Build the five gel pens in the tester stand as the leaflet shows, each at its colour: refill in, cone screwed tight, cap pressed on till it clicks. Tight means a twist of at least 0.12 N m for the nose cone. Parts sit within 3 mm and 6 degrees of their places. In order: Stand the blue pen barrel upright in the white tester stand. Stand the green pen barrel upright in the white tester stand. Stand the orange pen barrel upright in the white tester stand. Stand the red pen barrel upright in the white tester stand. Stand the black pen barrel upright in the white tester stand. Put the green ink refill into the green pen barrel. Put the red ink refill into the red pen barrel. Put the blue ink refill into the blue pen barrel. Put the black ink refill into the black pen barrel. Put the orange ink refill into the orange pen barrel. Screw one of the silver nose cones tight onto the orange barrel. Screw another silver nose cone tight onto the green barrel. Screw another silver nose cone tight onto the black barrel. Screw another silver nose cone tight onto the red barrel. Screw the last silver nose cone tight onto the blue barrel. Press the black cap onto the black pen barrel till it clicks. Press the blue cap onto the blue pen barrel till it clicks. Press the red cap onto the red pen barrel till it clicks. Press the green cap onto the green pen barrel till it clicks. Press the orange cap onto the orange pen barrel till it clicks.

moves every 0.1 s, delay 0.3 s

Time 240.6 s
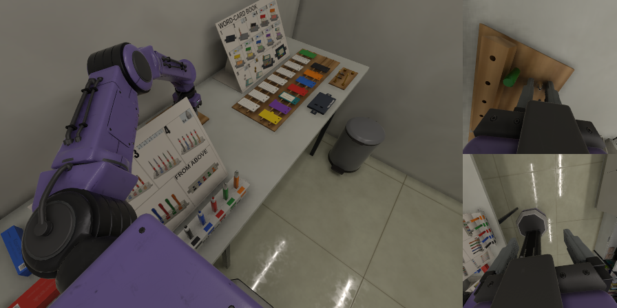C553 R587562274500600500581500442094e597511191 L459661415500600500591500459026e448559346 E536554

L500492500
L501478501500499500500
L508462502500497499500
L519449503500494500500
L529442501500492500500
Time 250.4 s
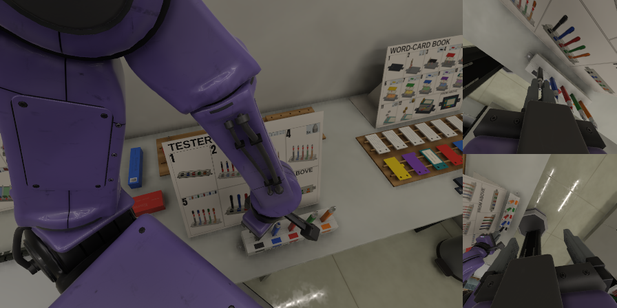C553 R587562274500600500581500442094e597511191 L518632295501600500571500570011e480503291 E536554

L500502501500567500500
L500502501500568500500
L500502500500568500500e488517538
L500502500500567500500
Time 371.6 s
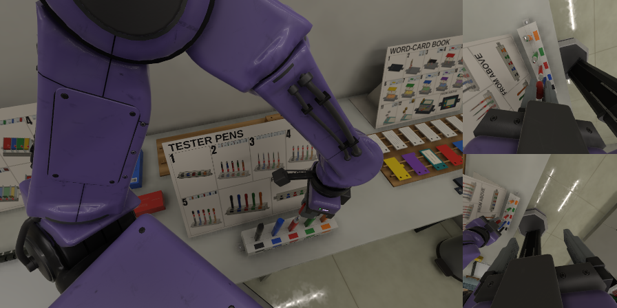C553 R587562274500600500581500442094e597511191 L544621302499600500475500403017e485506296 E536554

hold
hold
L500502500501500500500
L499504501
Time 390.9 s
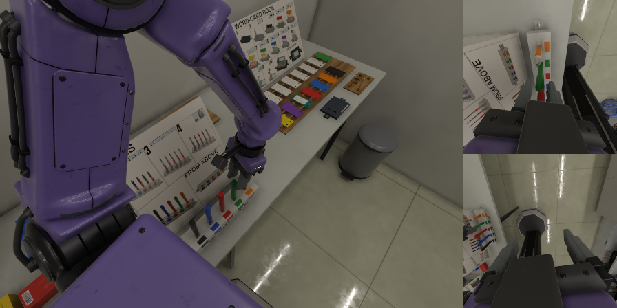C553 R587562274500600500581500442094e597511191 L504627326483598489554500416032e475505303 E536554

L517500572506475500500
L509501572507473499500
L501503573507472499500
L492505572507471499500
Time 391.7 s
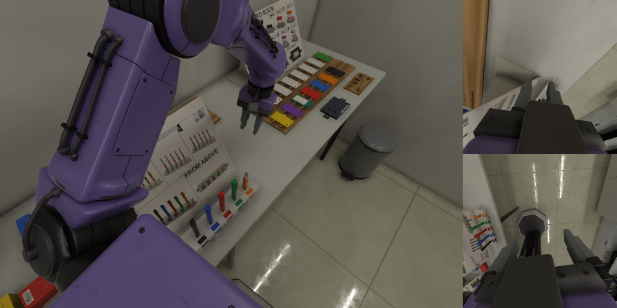C553 R587562274500600501581500442094e597511191 L514624373488599492591508460032e484520320 E536554

L444515544505469498500
L438516534505470498500
L433518525504470498500
L431519515504471498500
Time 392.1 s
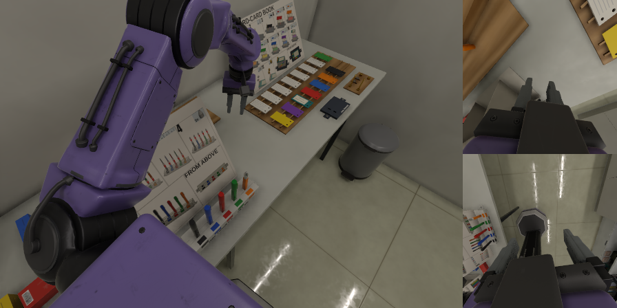C553 R587562274500600500581500442094e597511190 L501628395492600494600508498032e480531331 E536554

L430519506504471498500
L431518498503473498500
L433518492503475498500
L438517488502478499500
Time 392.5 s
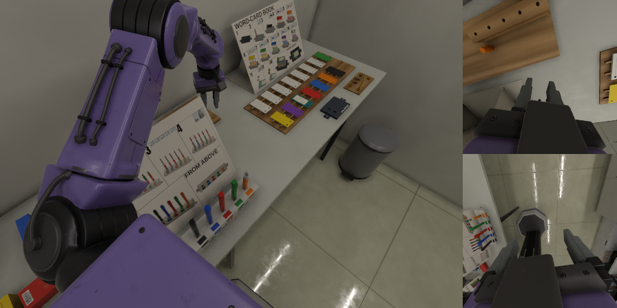C553 R587562274500600500581500442094e597511190 L478634406497600497593504535032e470535337 E536554

L445515485501481499500
L457514486501486499500
L470516488501490499500
L482513493
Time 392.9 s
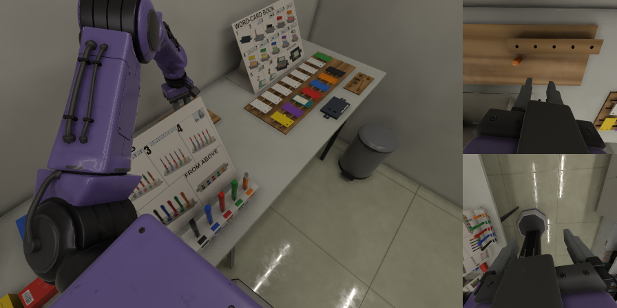C553 R587562274500600500581500442094e597511191 L453641404500600500577501563032e459534338 E536554

L492508496
hold
hold
hold
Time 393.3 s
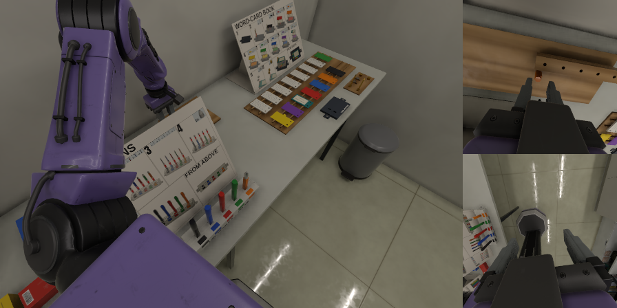C553 R587562274500600500581500442094e598511191 L440647399501600501567499574032e452534339 E536554

L501508500499500501500
L502516500
L502522499
L501522500
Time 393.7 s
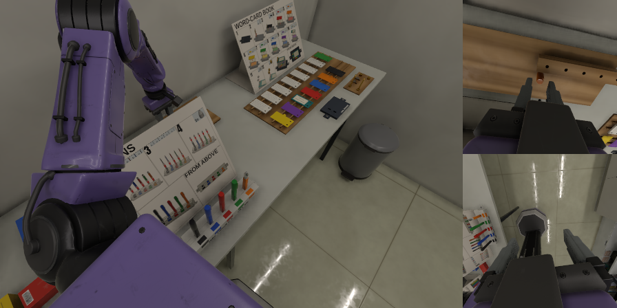C553 R587562274500600500581500442094e597511191 L440647399501600501567499574032e452535339 E536554

L500518500
L500512500
hold
hold
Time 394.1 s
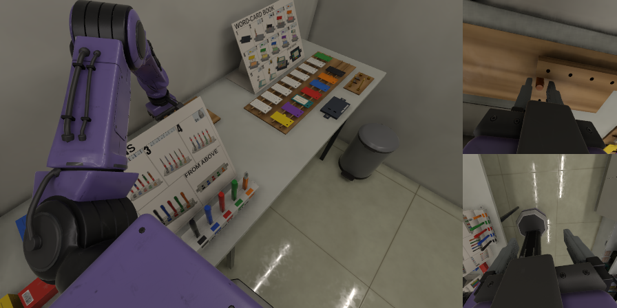C553 R587562274500600500581500442094e597511190 L440655399500600499567500574032e453539341 E536554

hold
L500500500500500500468
hold
hold
hold
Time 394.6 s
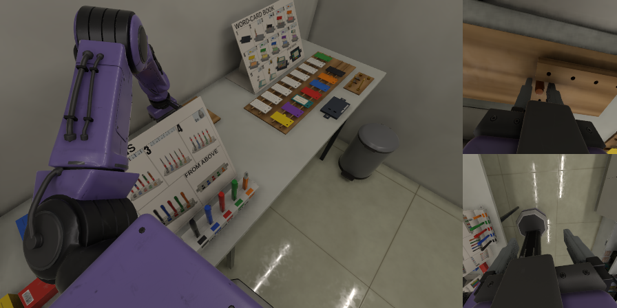C553 R587562274500600500581500442094e597511190 L440657399500600500567500574032e453542342 E536554

L500497500
L500485499
L501470500
L507454504500503500500
L514445509500508500500
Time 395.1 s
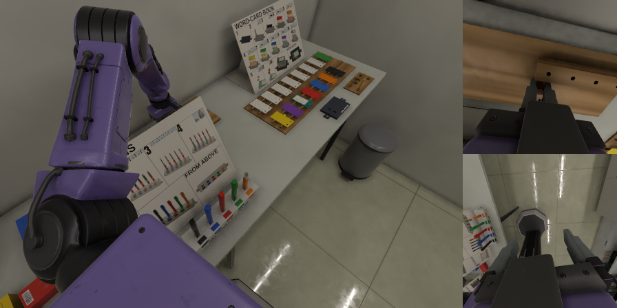C553 R587562274500600500581500442094e597511190 L440657399500600500567500574016e453542342 E536554

L527442511500514501500
L538443510499519501500
L549448503499523500500
L555453494499525500500
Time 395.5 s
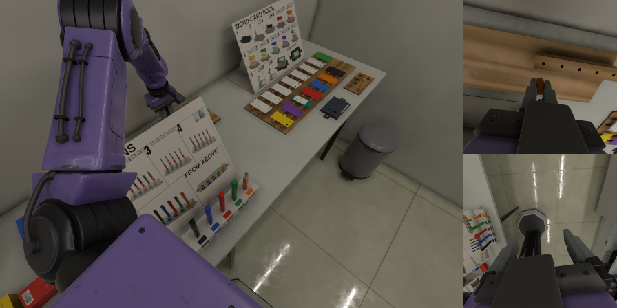C553 R587562274500600500581500442094e598511191 L443643400500600500570499571016e454533338 E536554

L559460483500527500500
L561467474500528500500
L561474466499529500500
L560480461499529500500
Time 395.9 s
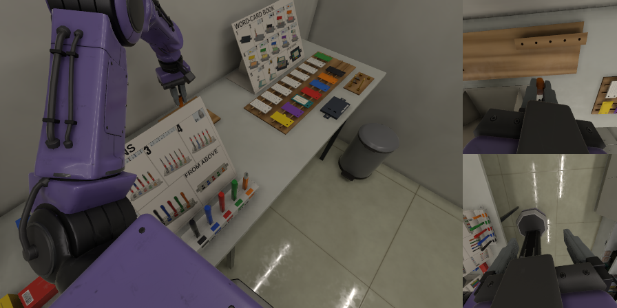C553 R587562274500600500581500442094e597511190 L458623402500600500586500550016e460523331 E536554

L558485457499530500500
L556490452499530499500
L553494448499530499500
L551499444499529500500
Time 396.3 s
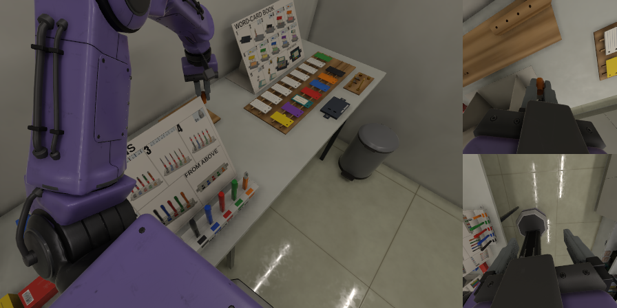C553 R587562274500600500581500442094e597511191 L480612391499600501599501517016e466514321 E536554

L546503441499529500500
L542508438499528500500
L533512436499526499500
L524517436499524499500
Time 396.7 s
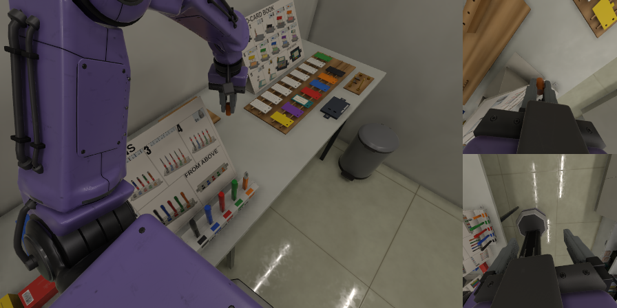C553 R587562274500600500581500442094e597511191 L500609373499600501598501479016e471507310 E536554

L510520441499521499500
L499521449499517500500
L493521462499513500500
L491520475499508500500
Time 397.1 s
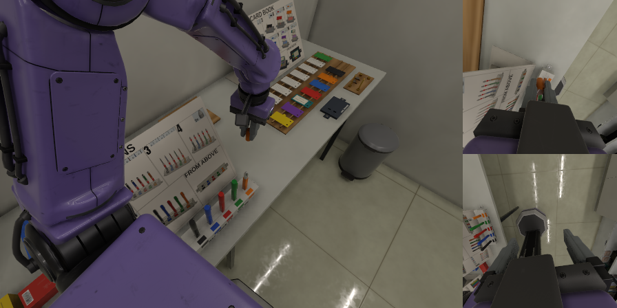C553 R587562274500600500581500442094e597511191 L513613351499600501585501448016e473503301 E536554

L493514487
hold
L499502499500501500500
L500500500
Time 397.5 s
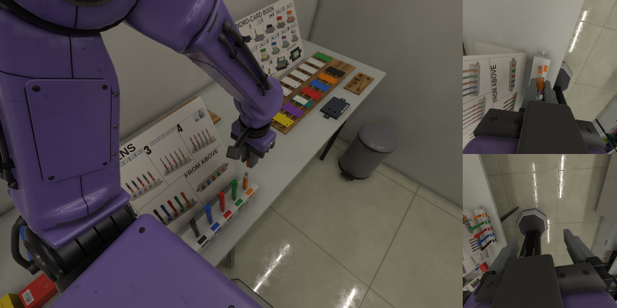C553 R587562274500600500581500442094e597511191 L512621336499600500575501433016e474502298 E536554

hold
hold
L500501500
L499503500499500499500
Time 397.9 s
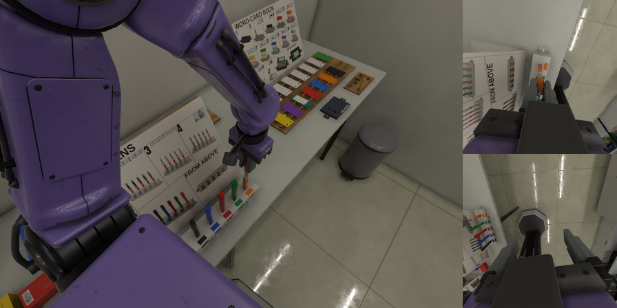C553 R587562274500600500581500442094e597511191 L511623334499600500574501432016e474502298 E536554

L499505500
L499506500
L500506500
L500506500
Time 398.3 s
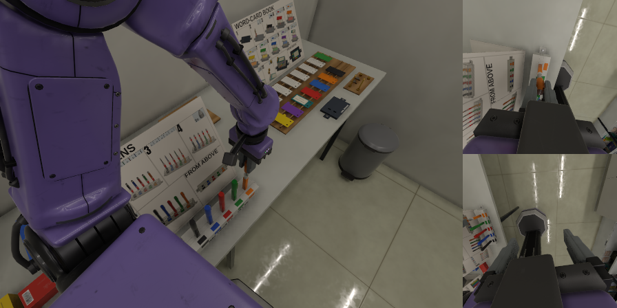C553 R587562274500600500581500442094e597511191 L511623334500600500574500432016e473502298 E536554

L500506500
L500507500
L500507500
L500507500
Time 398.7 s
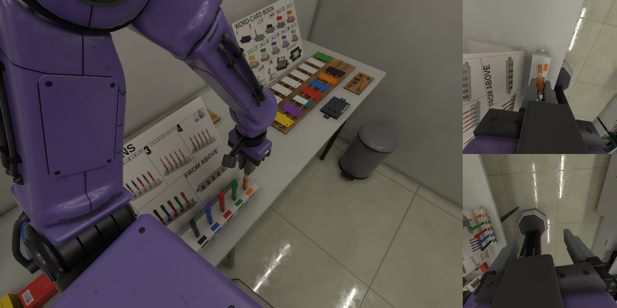C553 R587562274500600500581500442094e597511190 L511626334500600499574499432016e474503300 E536554

L500506500
L500506500
L500507500
L500507500
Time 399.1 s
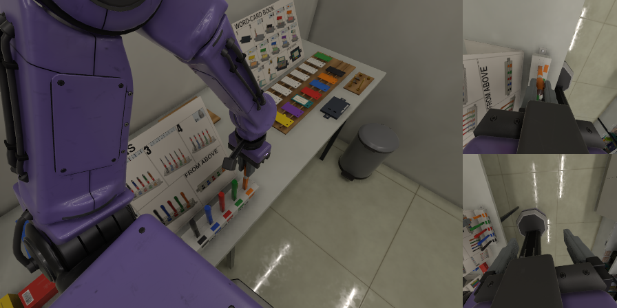C553 R587562274500600500581500442094e597511190 L511628334500600499574499432016e476504301 E536554

L500507500
L500506500
L500507500
L500507500
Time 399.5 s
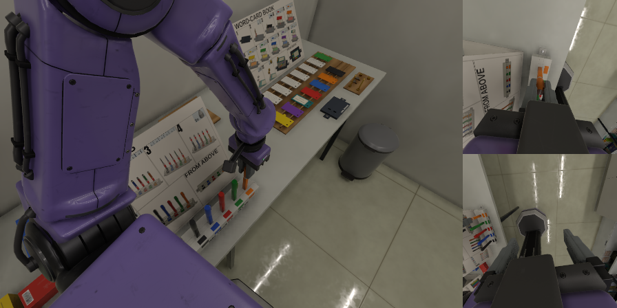C553 R587562274500600500581500442094e597511191 L511631334500600499574499432016e477505303 E536554

L500507500
L499508499
hold
hold
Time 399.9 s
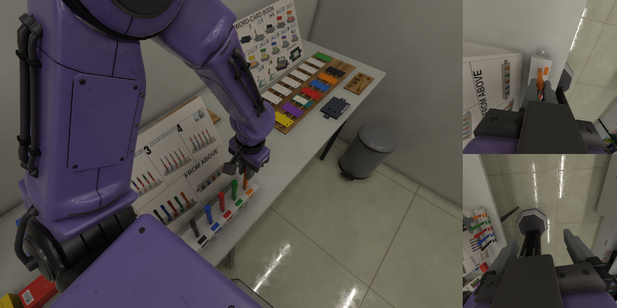C553 R587562274500600500581500442094e597511191 L511633335500600499574500432016e478507304 E536554

hold
L500501502500500500500
hold
hold
hold
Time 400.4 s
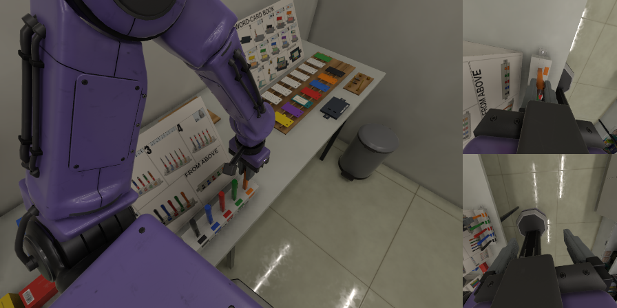C553 R587562274500600501581500442094e598511191 L511633335500600500574500432016e479507305 E536554

L500501500
L500500500500500500500
hold
hold
hold
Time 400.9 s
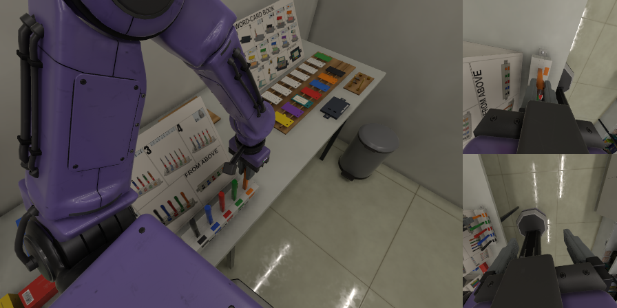C553 R587562274500600500581500442094e597511191 L511633335500600500573500432016e479507304 E536554

L500500500500500500524
hold
hold
hold
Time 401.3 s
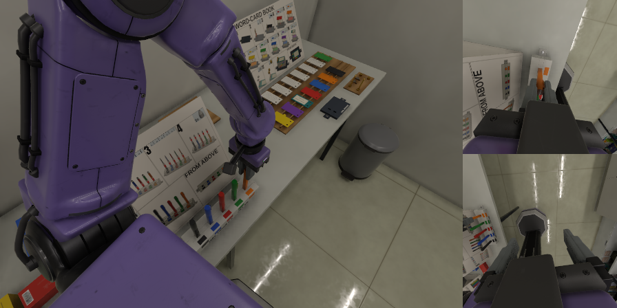C553 R587562274500600500581500442094e597511191 L511633335500600499573499432016e479507304 E536554

L500499500
L499491499
L500481499
L505467500
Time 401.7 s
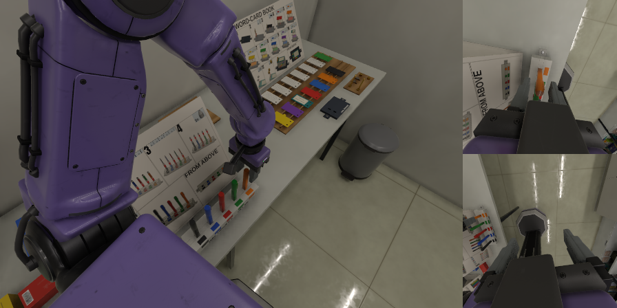C553 R587562274500600500581500442094e597511190 L511633335500600499573499432040e478507304 E536554

L513456501
L525453503
L534458504
L540469505
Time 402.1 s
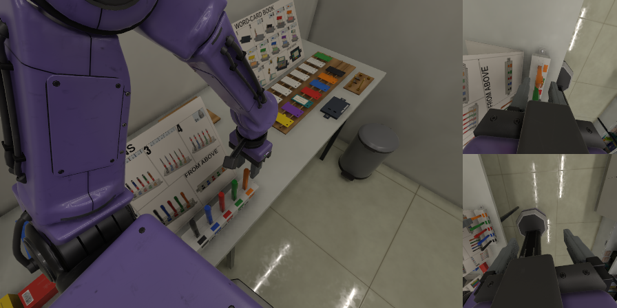C553 R587562274500600500581500442094e597511190 L512624334500600499573500432040e475504300 E536554

L541480505
L536492504
L529500503
L517503502
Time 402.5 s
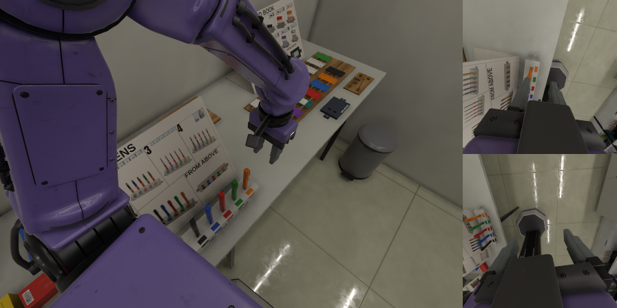C553 R587562274500600500581500442094e597511191 L524610336500600500573500432040e474501295 E536554

L508502501
hold
hold
hold
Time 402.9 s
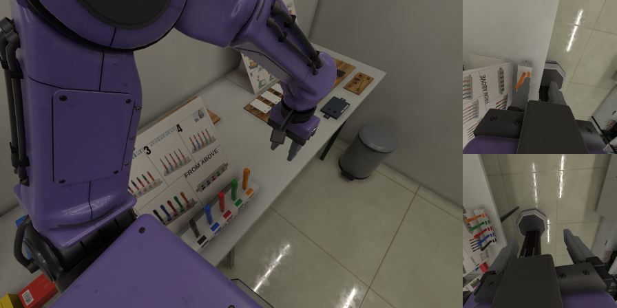C553 R587562274500600500581500442094e597511191 L534610337500600499573500432040e480504296 E536554

hold
hold
hold
hold
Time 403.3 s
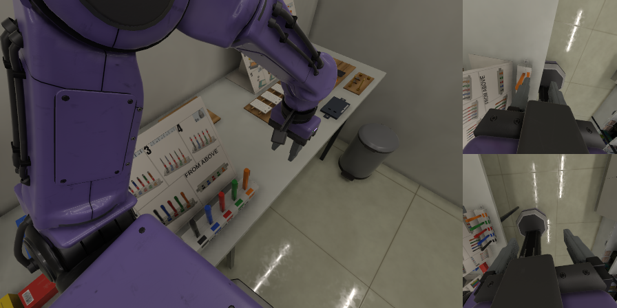C553 R587562274500600500581500442094e597511191 L534610337500600499573499432040e481504296 E536554

hold
hold
hold
hold
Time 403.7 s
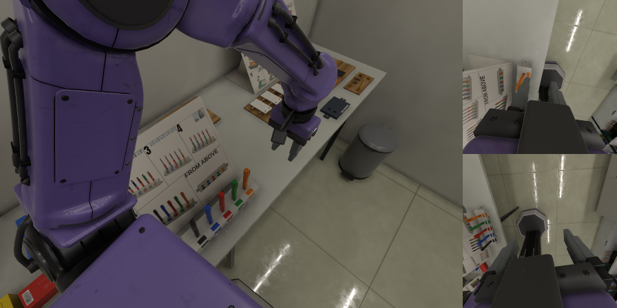C553 R587562274500600500581500442094e597511191 L534610337500600499573499432040e481504296 E536554

done
